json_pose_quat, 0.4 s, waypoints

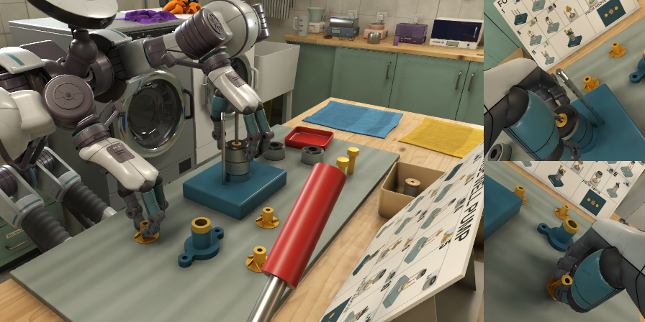R 601 -379 944, 7 0 -100, 97 -23 7, 8, tips 22 45 153, 35 71 154, 9 76 154. L 700 -156 1027, -1 0 -100, -97 25 0, 62, tips 22 -17 153, 34 -99 155, 9 -100 155. Camera 988 -890 1374, -32 84 -44, 93 36 1
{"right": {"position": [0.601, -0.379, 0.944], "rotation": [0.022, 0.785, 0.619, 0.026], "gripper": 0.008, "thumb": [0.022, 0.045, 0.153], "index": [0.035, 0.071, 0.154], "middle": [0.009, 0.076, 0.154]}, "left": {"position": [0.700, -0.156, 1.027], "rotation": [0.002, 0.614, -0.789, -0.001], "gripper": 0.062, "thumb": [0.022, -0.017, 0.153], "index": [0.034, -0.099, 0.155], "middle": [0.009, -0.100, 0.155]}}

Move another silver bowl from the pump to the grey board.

{"right": {"position": [0.601, -0.378, 0.943], "rotation": [0.028, 0.785, 0.619, 0.026], "gripper": 0.000, "thumb": [0.022, 0.048, 0.152], "index": [0.034, 0.071, 0.154], "middle": [0.009, 0.074, 0.153]}, "left": {"position": [0.701, -0.156, 1.026], "rotation": [-0.001, 0.615, -0.788, -0.001], "gripper": 0.052, "thumb": [0.022, -0.022, 0.153], "index": [0.034, -0.094, 0.155], "middle": [0.009, -0.094, 0.155]}}
